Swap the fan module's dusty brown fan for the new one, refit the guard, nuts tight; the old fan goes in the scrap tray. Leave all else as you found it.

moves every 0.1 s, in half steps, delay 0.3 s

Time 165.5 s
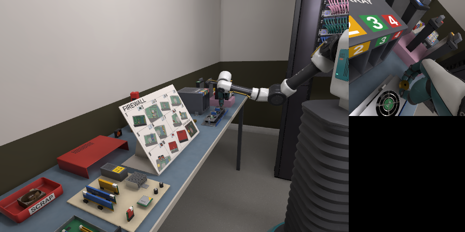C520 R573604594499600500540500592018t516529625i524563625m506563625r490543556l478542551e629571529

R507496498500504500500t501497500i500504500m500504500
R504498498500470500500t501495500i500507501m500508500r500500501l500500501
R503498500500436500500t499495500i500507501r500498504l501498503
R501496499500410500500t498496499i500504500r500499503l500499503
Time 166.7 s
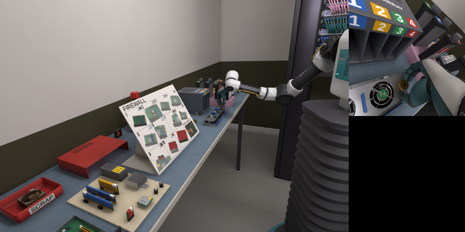C520 R574605594501600501456499590034t515522625i523571625m506571625r490540564l478540558e660576543

R500494500499410501500t500505500i500501500m500495500
R500494500499416501500t500503499i500498499m500499499
R501494499497426500500t501510497i500494499m500496498r500500498l500501498
R500494497497444500500t501516494i499490497m500492496r500500497l501500497
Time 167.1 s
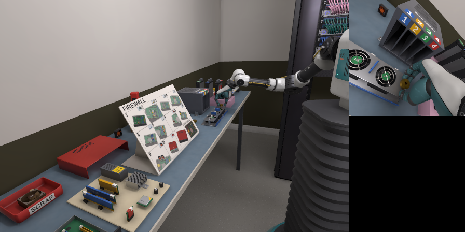C520 R574604594501600501407500536025t515527625i523568626m506567625r490540566l479539560e671564555

R501494496499468501500t502518493i499489497m500490496l501500497
R501494496499500501500t501516495m500491497r500500497l501501497
R501494496499530501500t502517495r500500497l501500498
R501494496499558501500t502518494i498490498m500491497l500500498
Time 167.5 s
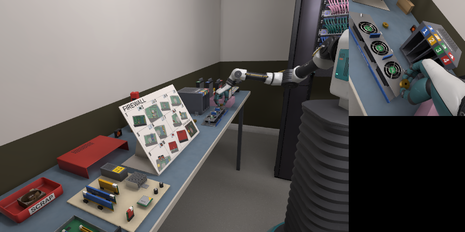C520 R574605594500600501401501490018t516532623i524567625m506565624r490540564l479539557e667560558

R501494496500576500500r500500497l500500498
R501494496500588500500l500500498
R500496497500594500500
R500496497501602501500t504517494i498489497m500490496r500501498l500501498
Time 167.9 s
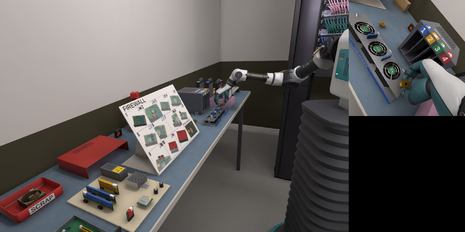C520 R574605594500600500401500515018t514533623i524567625m506565625r490540561l479539555e671562556

R501494499501614501500
R500496500500620500500
R500496500500618500500r500501498l500501499
R500494500501618499500
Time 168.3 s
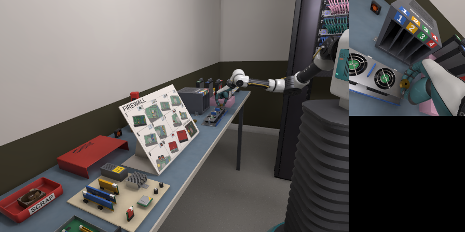C520 R574605593500600500431500572018t515533623i524567625m507565625r490541558l478540552e663575545

R500494500501620499500
R501494499501614499500t503519493m499493497r499502499
R503494500501604499500
R503494500501588499500t502511497i499495499m500496499r500501500
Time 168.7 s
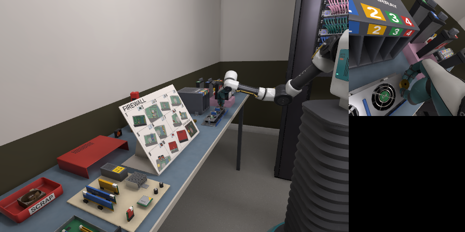C520 R573605593499600499507501600018t516532624i523566625m507564624r490542556l478541551e638576531

R503494500501564499500t500501500i500499500m501500500r501499500
R504494498503532500500t500498500i500502500m501502500
R506494500501498501500t500497500i500504500m500504500r500499500
R504496498500464500500t501495500i500506500m500506500r500499502l500499501
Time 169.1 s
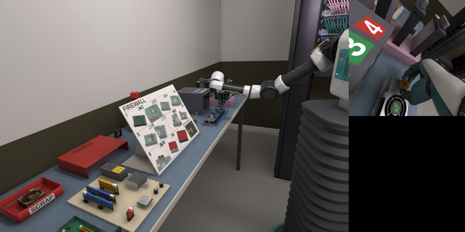C520 R573605593500600500568500573019t515531624i523566625m506564625r490543556l478542551e621564528

R504496498500434500500t501494500i500504500r500499504l500499504
R503498497500410500500t500494500r500499507l500499503
R503498497500394500500t500497500m500502500l501499505
R503496497500386500500r500499504
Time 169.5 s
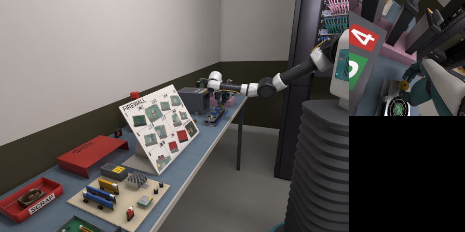C520 R574604594500600500562500578029t515526624i523570625m507569625r490541557l478541552e626569528

R503494497500386500500t500501500l500500503
R501496499501386501500r500500502l500500502
R500496497499382501500l500500502
R500496497499384501500t500504500i500496500m500496500r499500502l501499502
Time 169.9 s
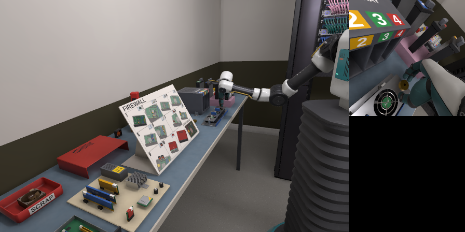C520 R574604594500600500493500600034t515522624i523571625m507571625r491540564l479540557e649578535

R501494499499392501500
R501496499499402501500t500504500i500495500r500500501
R501494499499410501500t499503500i501500500m500496500
R500494500499418501500t499503500i500501500m500501500
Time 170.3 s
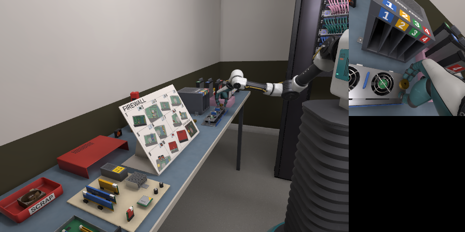C520 R574605594501600501423500563030t515524624i523569625m507570625r490540566l479539559e668569551

R500494500499430501500t500503500
R500496497499446501500t500499500i500499500m499500500
R501496499499470501500t501504499i500496499m499496499r500500499l500500499
R501496499500502500500t501511497i499492498m499492498r500500497l500500498
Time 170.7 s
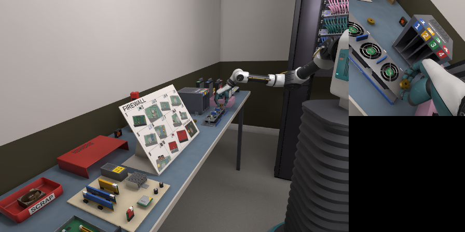C520 R574604594500600501400500506025t515528624i524569626m507568625r490540566l479539560e669560557

R501496499500534500500t502519494i499489497m500489496l501500497
R503496497500562500500t501516495i499491498m500491497r500500497
R503496497500578500500r500500497l501501497
R501496496500586500500i498491498m500491497r500500497
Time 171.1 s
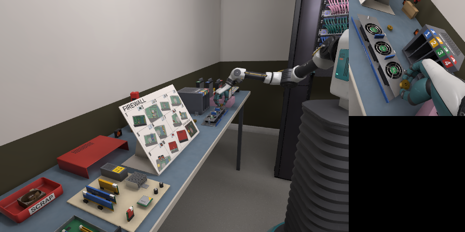C520 R574604594500600500400500493019t515531623i524566625m506566625r490540564l479539558e668560557

R500496497500590500500t502516495r500500497l500500498
R501496499500602500500t502517494i498490497m500490497r500500497l500500498
R501496499500612500500l500500498
R501496499501616499500r500501497l500501498
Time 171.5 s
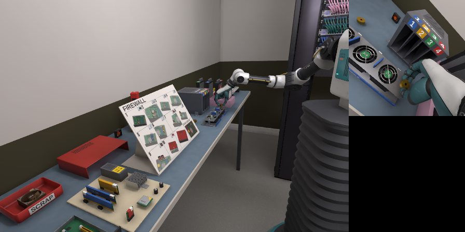C520 R574604593500600500411500546018t515532623i524566625m506566625r491540561l479540555e669568552

R501496499501616499500
R503496500501614499500
R503496500501618499500r499501499l500501499
R503496500501612499500
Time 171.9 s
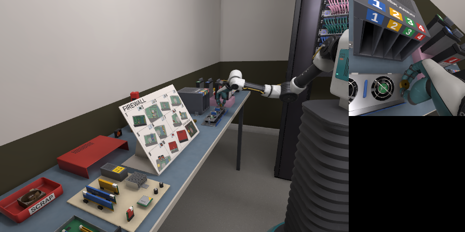C520 R573604593499600499469501595018t516532623i524565625m506565625r491540558l479540553e650578536

R503496500501604499500
R506496500501584499500t500510497i499495499m500496498
R506494500501560499500t501500500i500501500m500499500r501500500
R506494500500536500500t500498500i500503500m500502500
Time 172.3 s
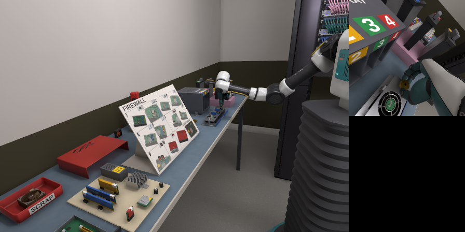C520 R573605593499600500546501589018t516531624i524565625m506564625r490541557l478541552e627570528

R504496498500516500500t500497500i500505500m500504500
R504496498t500495500i500506500m500506500r500499502l500499502
Rt500494500i500503500l501498503
Rt499495500r499499506l500498505
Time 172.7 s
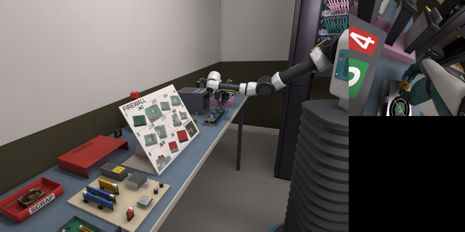C520 R573604594500600500576500565023t516528624i524567625m506565625r491541557l478541551e619561528

Rt499498500m500502500r499499504l500500504
Rl500500502
Ri500501500r500500502l500500502
R500496497r500500502
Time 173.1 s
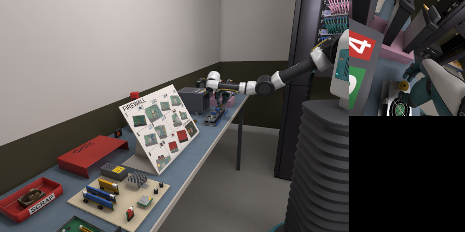C520 R574604594500600500576500564033t515522624i524571625m506570625r490540561l479539555e619561528

Rr500500502l500500502
Rr500500502
Rl501500501
Rr500501502
R503496497500498500500
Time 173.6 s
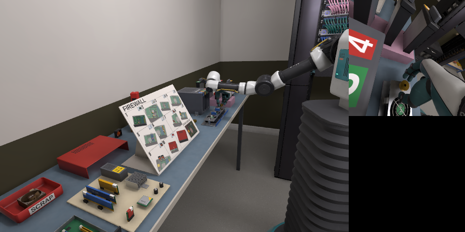C520 R573604594500600500576500565034t515522624i524572625m506572625r490540565l478539559e618561528

R501496496500486500500
R501496496500470500500
R501496499501442501500
R501496499501420501500
R504496498500400500500
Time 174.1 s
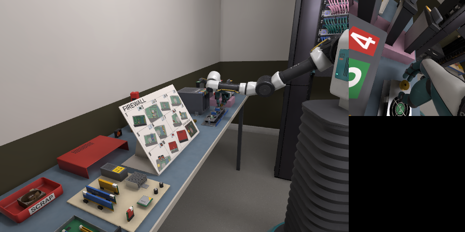C520 R573604593500600500569500572034t515522624i524572625m506572625r490540566l479539559e621564528

R503496497500390500500
R504496498500384500500
R503496497500386500500
R503496497500384500500
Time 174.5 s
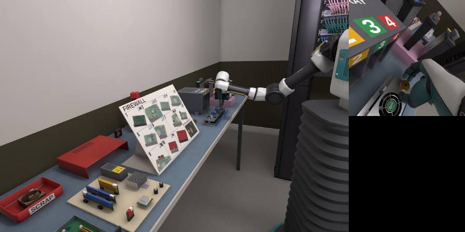C520 R573604594500600500511500599034t515522624i524572625m506572625r490540566l479539559e639577531

R500496497499384501500t500503500i500498500m500497500
R500496497499390501500t500504500i500491500m500496500
R501494499499398501500i500494500m500496500
R501494499499408501500t500503500m500496500
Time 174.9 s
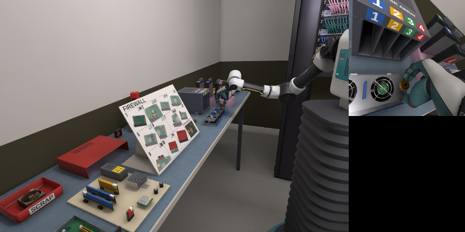C520 R573605594501600500435500576033t515523624i524571625m506571625r490540566l479539559e662574545

R501494501499412501500t500503500m500496500
R499494501497420503500t500503500i500501500m500496500
R500496500499438501500t500503500m500501500
R501496499499460501500t500501500i499499500m500499500
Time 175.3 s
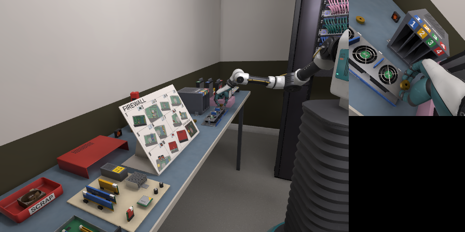C520 R574605593501600501402501518024t515527624i524566625m506566625r490540566l479539559e670563556

R503496497500494500500t500508498i499495499m500496498r500500498l500500499
R501494499500524500500t501511497i499494499m500494498r500500497l500500497
R501496499500554500500
R501496499500574500500t502513496i499495498m500493497r500500497
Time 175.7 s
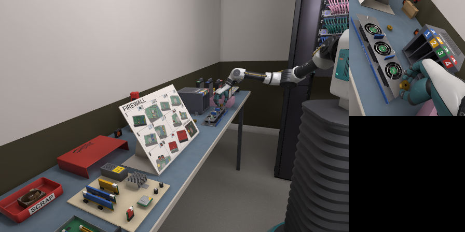C520 R573604594500600500401500489021t515529624i523565625m506565625r490540566l479539559e666560557

R501496496500584500500t501513496r500500497l501501498
R500496497500590500500t501514496i499493498m500491497l501501498
R500496497501598501500t501515496i499492498r500500497l501501498
R500496497501610501500t502517495i499491498m499489497l500500498
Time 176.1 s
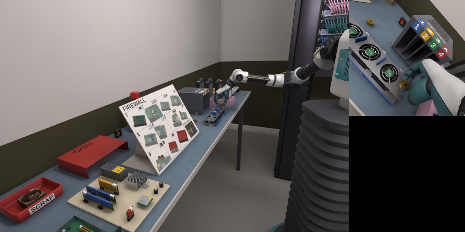C520 R573605594500600500406500534019t515531623i523564624m506565625r490540562l479540556e670565554

R500496497500618500500t502520494i499491498m499489496r500501497l500500498
R500496497500616497500t502520493l500500498
R500496497500616497500i498491497r500501498l500501498
R501496499501616499500t502519494r500501498
